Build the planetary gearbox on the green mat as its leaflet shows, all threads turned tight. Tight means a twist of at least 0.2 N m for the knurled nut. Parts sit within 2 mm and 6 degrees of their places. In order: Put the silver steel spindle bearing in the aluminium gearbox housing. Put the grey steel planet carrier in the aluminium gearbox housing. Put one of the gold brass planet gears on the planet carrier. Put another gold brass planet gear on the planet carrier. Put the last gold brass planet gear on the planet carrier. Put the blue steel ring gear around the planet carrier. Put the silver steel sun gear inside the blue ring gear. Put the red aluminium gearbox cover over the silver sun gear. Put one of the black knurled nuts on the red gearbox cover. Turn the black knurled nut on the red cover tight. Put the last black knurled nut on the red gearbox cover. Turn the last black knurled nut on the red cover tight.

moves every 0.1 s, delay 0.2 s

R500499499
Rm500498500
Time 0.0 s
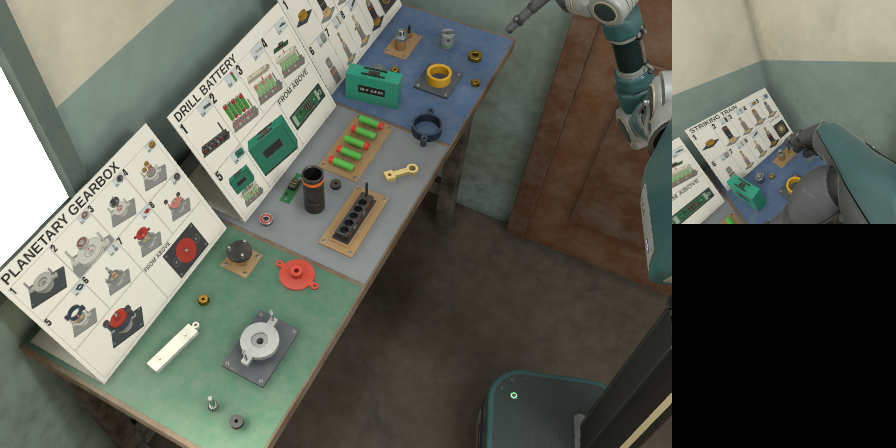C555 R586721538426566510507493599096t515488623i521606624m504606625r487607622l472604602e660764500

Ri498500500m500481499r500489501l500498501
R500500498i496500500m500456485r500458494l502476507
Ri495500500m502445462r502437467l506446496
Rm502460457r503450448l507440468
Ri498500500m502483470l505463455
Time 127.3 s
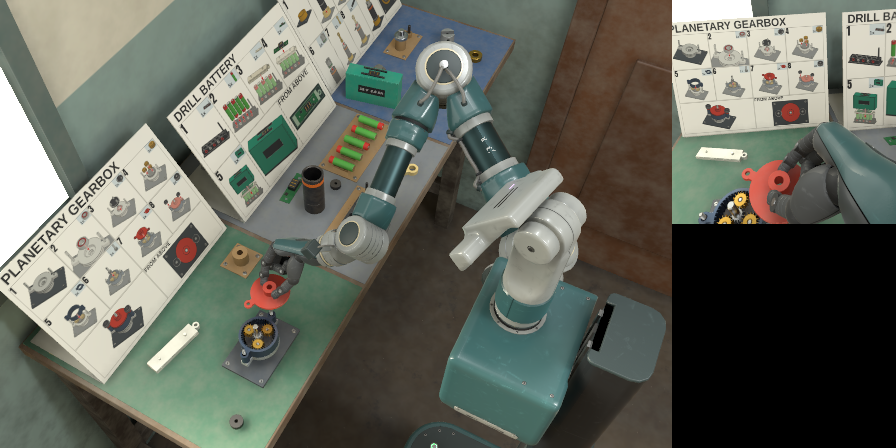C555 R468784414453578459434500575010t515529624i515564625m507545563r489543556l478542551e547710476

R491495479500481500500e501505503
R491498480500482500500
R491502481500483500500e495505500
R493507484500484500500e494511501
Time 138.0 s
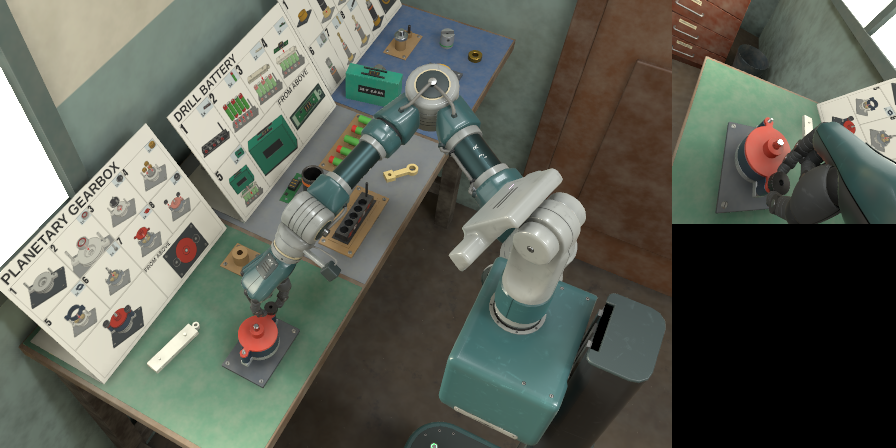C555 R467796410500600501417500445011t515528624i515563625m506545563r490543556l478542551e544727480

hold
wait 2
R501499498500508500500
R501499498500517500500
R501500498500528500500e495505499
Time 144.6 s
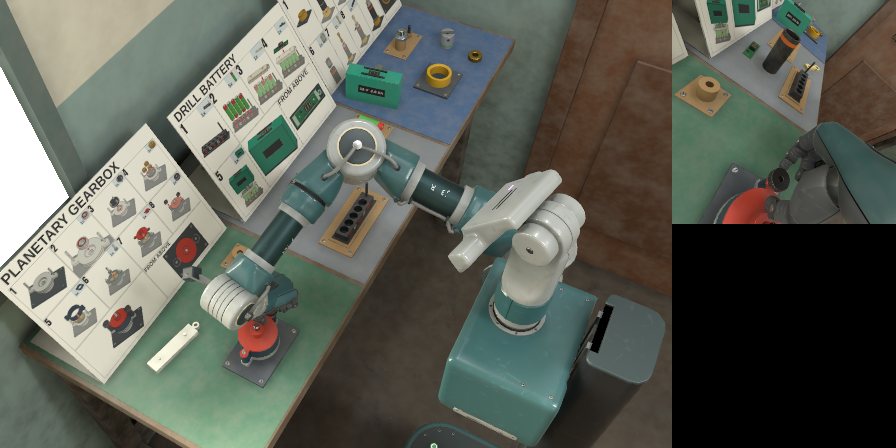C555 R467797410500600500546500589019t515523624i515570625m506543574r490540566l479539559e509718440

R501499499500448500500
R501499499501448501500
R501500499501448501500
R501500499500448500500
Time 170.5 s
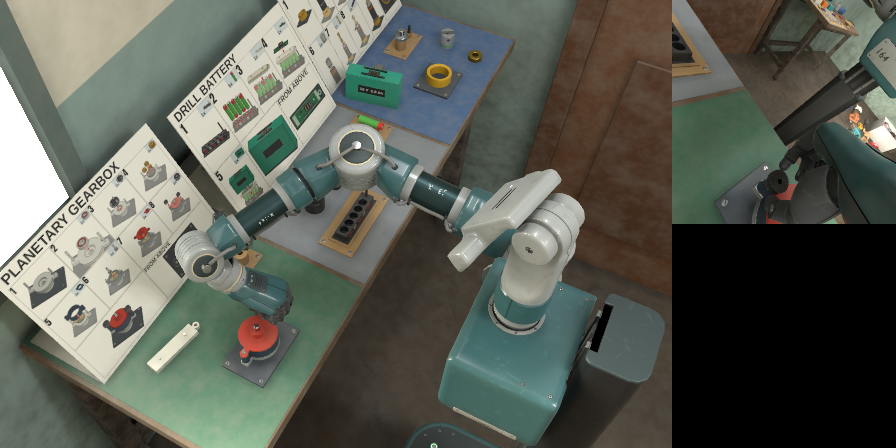C555 R467797410500600499600500502019t515523624i515571626m506543574r490541566l478539560e510731448

R500499499501446501500
R501500500501447500500
R501500500501447500500e506482502
R501500499501447500500
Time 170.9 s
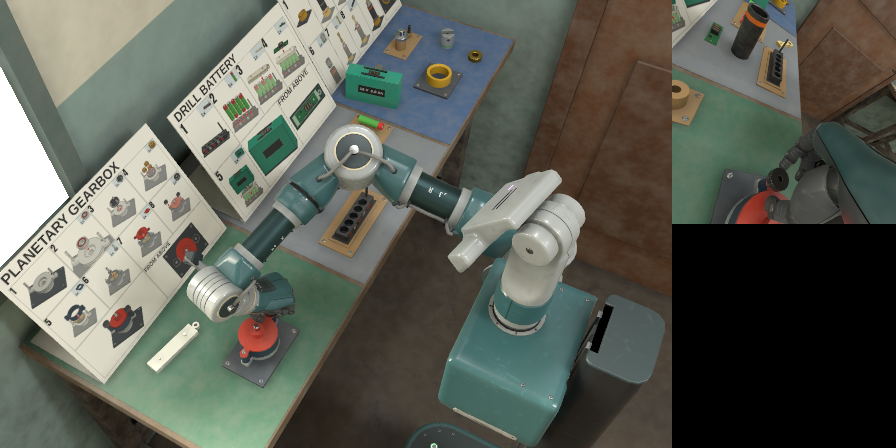C555 R467797410500600499568501573019t515523624i515571626m506543574r490541566l478539560e508723441

R501499499501448500500
R501499499501448500500e516491523
R501499499500447500500
R501500499500447501500
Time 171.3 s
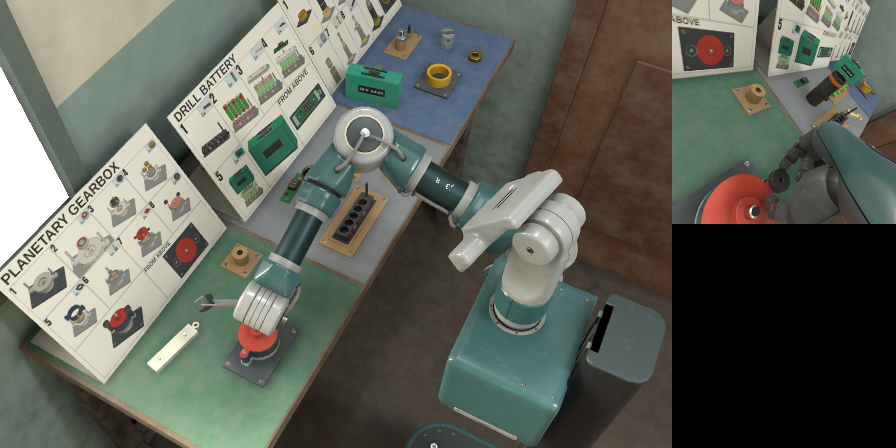C555 R467797410500600500497500600018t515523624i515571626m506543574r490541566l478539560e511716444

R501500499500448501500
R500499499500448500500
R500499499500448500500e534497534
R500500499500448500500
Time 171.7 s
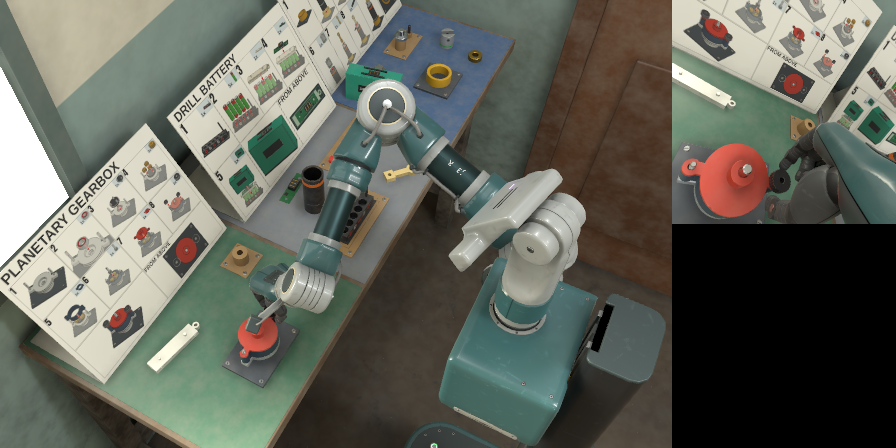C555 R467797410500600500427500568018t515523624i515571626m506543574r490541566l478539560e521713456

R500500499500447501500
R500500500500450501500e530498521
R500499500500460500500
R499499499499471500500
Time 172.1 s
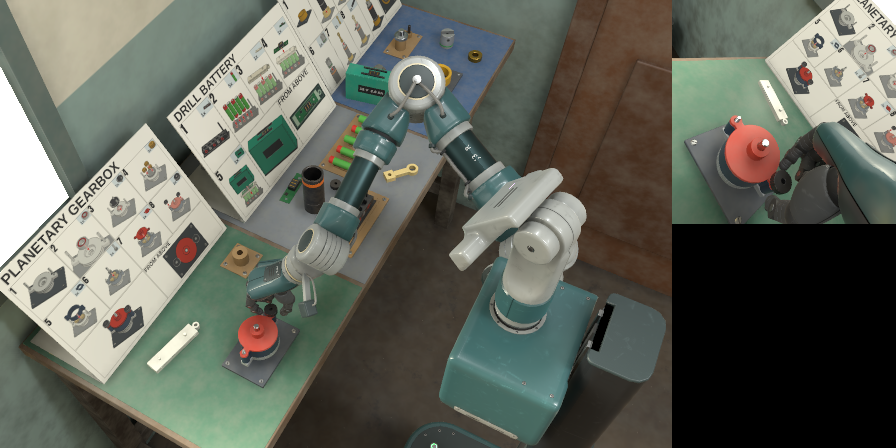C555 R467798410500600501400500496018t515523624i515571626m506543574r490541566l478539560e535712470

R499499498499475500500
R499499499500477500500e504498502
R499499500500484501500
hold
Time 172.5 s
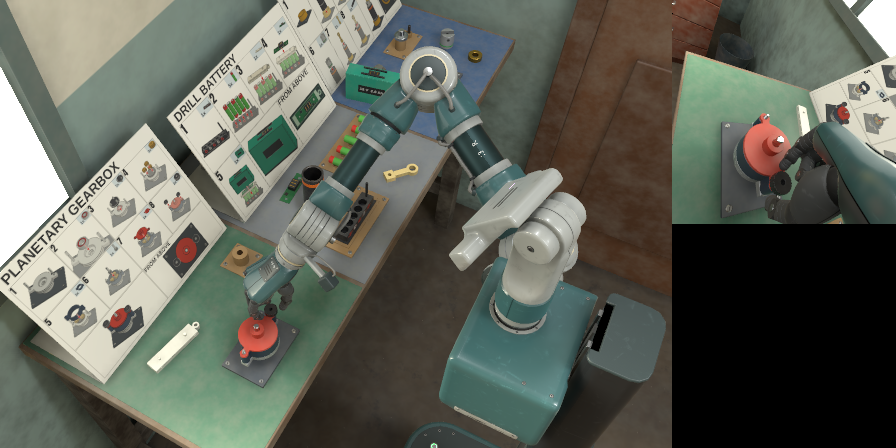C555 R467797410500600501412501453018t515523624i515571626m506543574r490541566l478539560e540708471

hold
hold
Rt500501500i500497500
R501500498t500505500i500493500
R501500498500501500500
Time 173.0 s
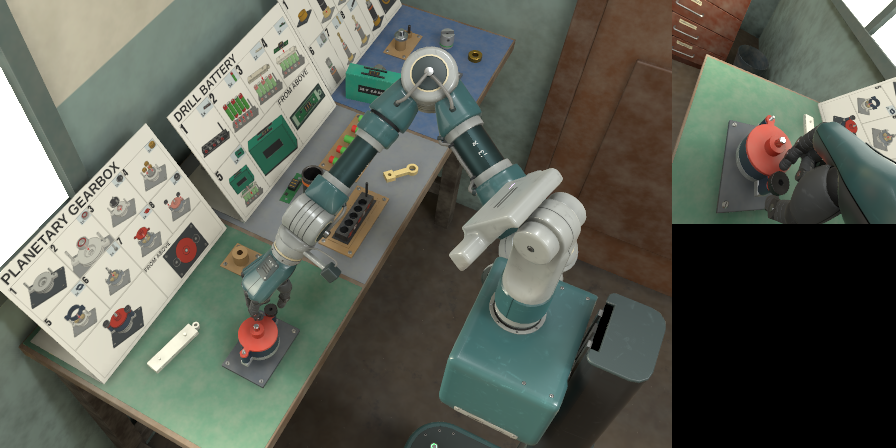C555 R467797410500600500417500445018t515523624i515570626m506543574r490541566l478539560e541709472

R501500498500502500500t500504500i500493499
R500500498500502500500t500501500i500497499
R500500499500503500500t501510497i502488496m500500499r500500499l501501499
R501500499500506500500t502520494i503479493m500500497r500500497l501500497
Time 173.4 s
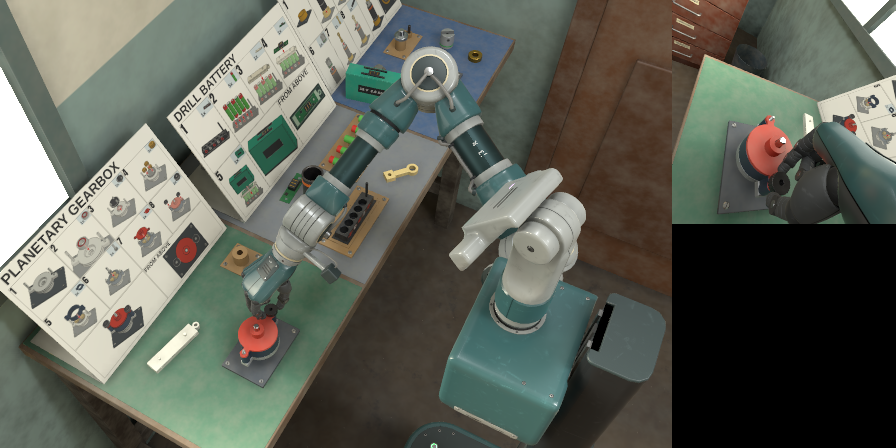C555 R467797410500600500416500446012t515527625i515565626m506543574r490541566l478539560e541709472

R501500498500511500500t503527490i505474489l501500497
R502500498500522499500m500500497r500500497l501500497e499515506
R502500499500532499500m500500497r500500497l501500497e496524508
R501499499500539500500i505474489m500500497
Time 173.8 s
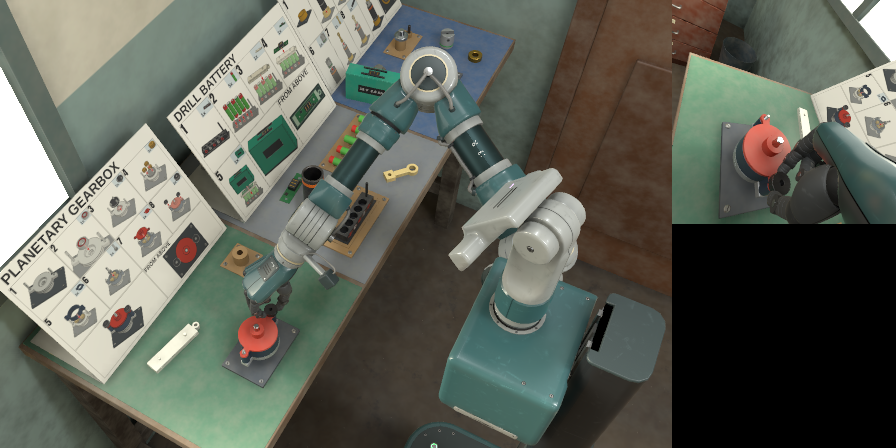C555 R467798410500600500409500458009t514529624i515563625m506543572r490541563l479539557e541709472

R501499499501544500500m500500497r500500497l500500498
R501499498501548500500
R501500498500550500500m500500497r500501497l500501498
R501499498500551500500e465499468
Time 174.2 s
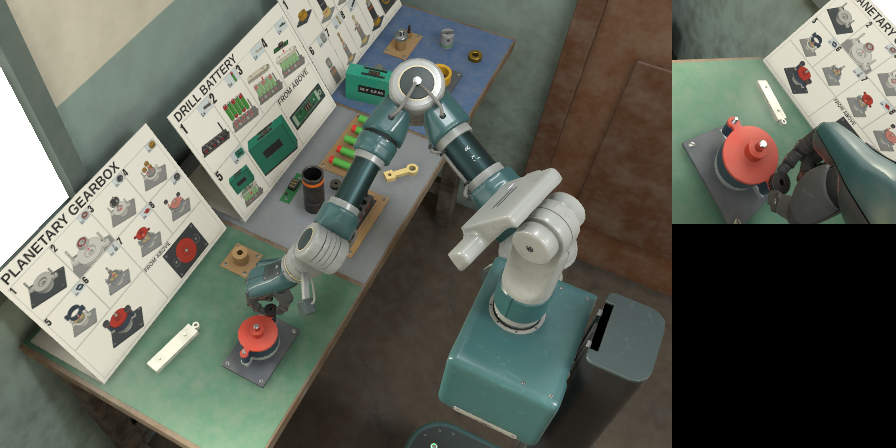C555 R467797410500600500401500516009t514529624i515563625m507543568r491540560l479539554e536716472

R502499498500551499500m500500497l500501498
R502499498501550499500r499501498
R502499498501550499500
R502499498500551499500m500501499r499501499l500501499
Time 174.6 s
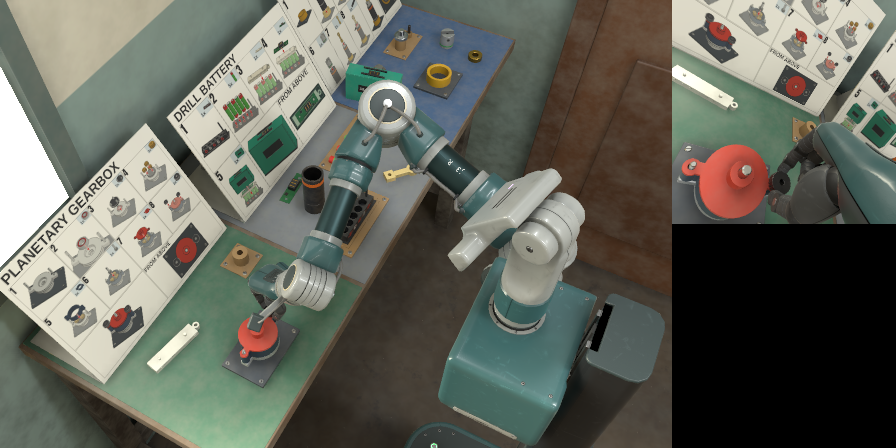C555 R467797410499600499439500579009t514529624i515563625m507544565r491541557l479540552e522716459

R502499497500551499500
R502500497499550499500e484504475
R502499497499550499500e488498477
R502499497499550499500e490502482
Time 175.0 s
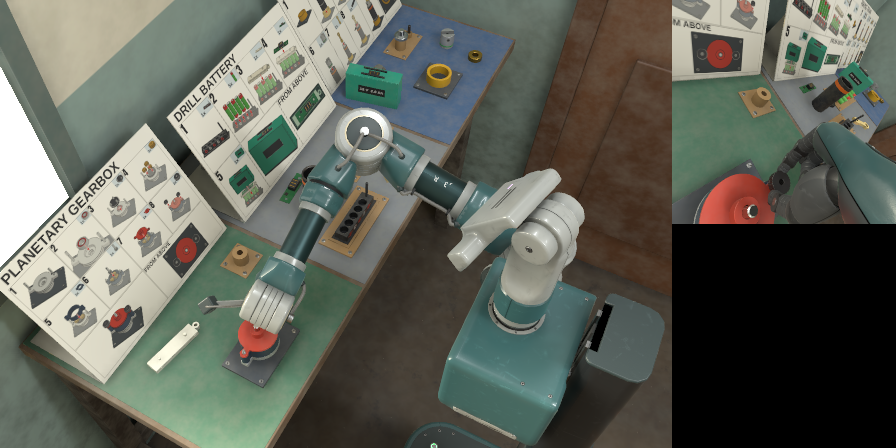C555 R467797410499600500499500600009t514529624i516563625m507544563r490542556l478541551e512721448

R501499497499550499500
R501499497499550499500
R501499496499550500500
R501499496499543500500
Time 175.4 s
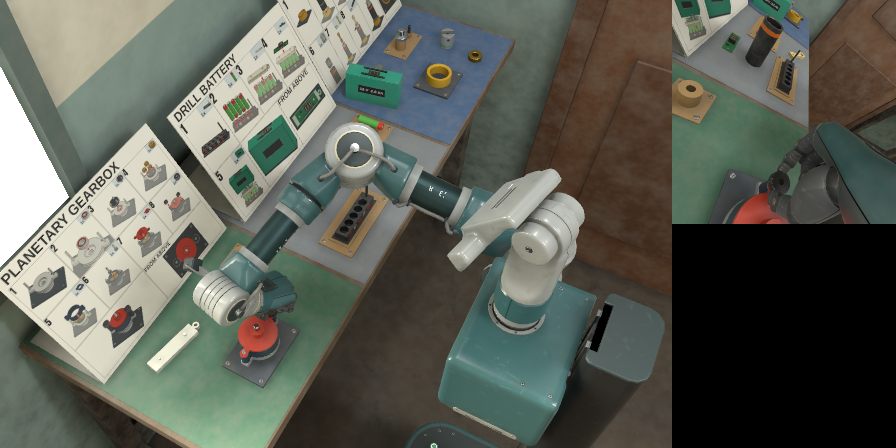C555 R467797410500600501574500568009t515529624i516563625m507544563r490542556l478541551e508722441

R501499497499524500500t505525491m500501499r500501500
hold
hold
Rt506522493i503477492
